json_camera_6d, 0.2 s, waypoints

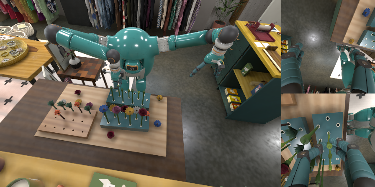R -148 -48 852, -3 61 79, 16 -78 60, 3, tips 0 -11 145, 12 10 146, -12 10 146. L 363 -109 738, -5 61 79, -100 3 -8, 126, tips 0 75 145, 12 -74 147, -12 -74 147. Base. Camera 823, 5 -61 -79
{"right": {"position": [-0.148, -0.048, 0.852], "rotation": [-0.987, -0.142, 0.070, 0.155, -0.781, 0.605], "gripper": 0.003, "thumb": [0.000, -0.011, 0.145], "index": [0.012, 0.010, 0.146], "middle": [-0.012, 0.010, 0.146]}, "left": {"position": [0.363, -0.109, 0.738], "rotation": [0.074, 0.791, -0.607, -0.996, 0.031, -0.081], "gripper": 0.126, "thumb": [0.000, 0.075, 0.145], "index": [0.012, -0.074, 0.147], "middle": [-0.012, -0.074, 0.147]}, "base": [0.000, 0.000, 0.000]}

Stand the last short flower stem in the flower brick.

{"right": {"position": [-0.150, -0.035, 0.869], "rotation": [-0.987, -0.142, 0.070, 0.155, -0.781, 0.605], "gripper": 0.000, "thumb": [0.000, -0.009, 0.144], "index": [0.012, 0.009, 0.145], "middle": [-0.012, 0.009, 0.146]}, "left": {"position": [0.363, -0.108, 0.738], "rotation": [0.073, 0.791, -0.607, -0.996, 0.028, -0.083], "gripper": 0.126, "thumb": [0.000, 0.075, 0.145], "index": [0.012, -0.074, 0.147], "middle": [-0.012, -0.074, 0.147]}, "base": [0.000, 0.000, 0.000]}
